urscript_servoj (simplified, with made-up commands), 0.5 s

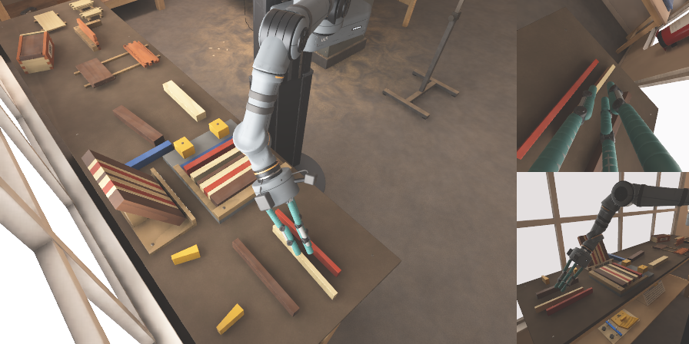R joints 28 30 74 76 -85 -47 147, 639 -417 83, 71 8 -70, 70 7 71, 26. Torso joints 929. Base. Camera 916 -710 863, -54 32 -78, 51 86 0
servoj([0.4861, 0.5262, 1.2881, 1.3278, -1.4828, -0.8222, 2.5635])
rq_move(204)
set_torso([0.929])
set_base([0.000, 0.000, 0.0000])

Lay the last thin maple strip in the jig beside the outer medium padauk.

servoj([0.4984, 0.5114, 1.3473, 1.2767, -1.4601, -0.8324, 2.5484])
set_base([0.000, 0.000, 0.0002])
